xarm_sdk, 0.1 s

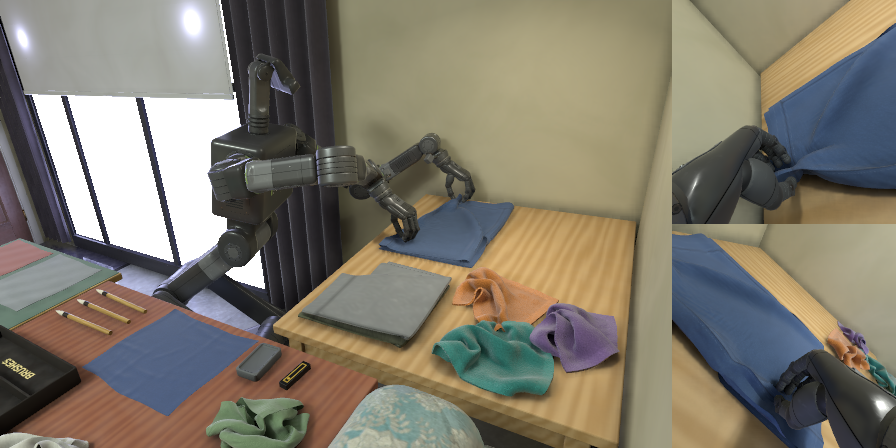R 503 7 799, 2 -1 -100, 98 -22 3, 7, tips 16 39 122, 21 59 124, 4 62 124, -12 60 122, -28 62 109. L 653 323 807, 2 0 -100, -99 13 -2, 21, tips 16 -31 123, 21 -65 125, 4 -69 124, -13 -66 122, -27 -68 109. Base. Camera 694 -1288 1413, -28 88 -40, 96 27 -7
right.set_servo_cartesian([503.1, 7.2, 799.3, 178.5, 0.1, 77.5])
right.set_gripper_position(58)
right.move_thumb(15.9, 39.2, 121.9)
right.move_index(21.0, 59.1, 124.1)
right.move_middle(4.0, 62.4, 124.3)
right.move_ring(-12.0, 59.9, 121.9)
right.move_little(-28.0, 61.7, 109.0)
left.set_servo_cartesian([652.5, 322.7, 807.2, -178.7, 0.0, -97.5])
left.set_gripper_position(186)
left.move_thumb(15.8, -31.0, 123.0)
left.move_index(20.8, -65.5, 124.6)
left.move_middle(3.9, -68.6, 124.5)
left.move_ring(-12.7, -66.1, 121.8)
left.move_little(-27.4, -67.9, 108.9)
base.move(0.0, 0.0, 0.0)

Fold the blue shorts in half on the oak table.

right.set_servo_cartesian([503.2, 7.3, 799.2, 178.5, 0.1, 77.5])
right.set_gripper_position(81)
right.move_thumb(15.0, 35.8, 122.8)
right.move_index(21.0, 58.6, 124.4)
right.move_middle(4.0, 61.3, 124.7)
right.move_ring(-12.0, 57.6, 121.9)
right.move_little(-27.1, 59.7, 109.0)
left.set_servo_cartesian([652.5, 322.7, 806.9, -178.7, 0.0, -97.5])
left.set_gripper_position(157)
left.move_thumb(15.1, -31.5, 123.2)
left.move_index(20.8, -65.7, 124.7)
left.move_middle(3.9, -67.1, 124.8)
left.move_ring(-12.7, -65.4, 121.8)
left.move_little(-27.2, -68.2, 108.9)
base.move(0.1, 0.0, 0.0)
